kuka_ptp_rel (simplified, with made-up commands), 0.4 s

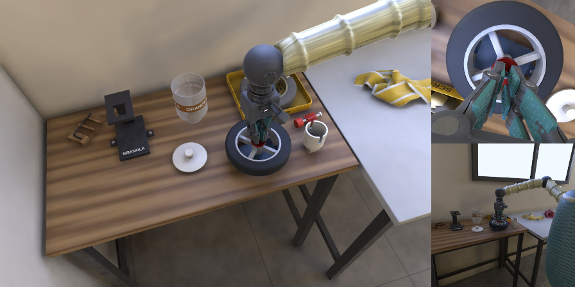R joints 122 51 58 115 106 75 -101, 665 -232 898, 0 2 -100, 38 92 2, 8. Torso joints 520. Camera 349 189 1612, 43 -37 -82, -71 -70 -6

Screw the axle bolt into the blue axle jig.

PTP_REL {A1 2.64, A2 0.23, A3 -3.21, A4 1.04, A5 0.73, A6 -1.66, A7 43.62}
GRIP(0.0)
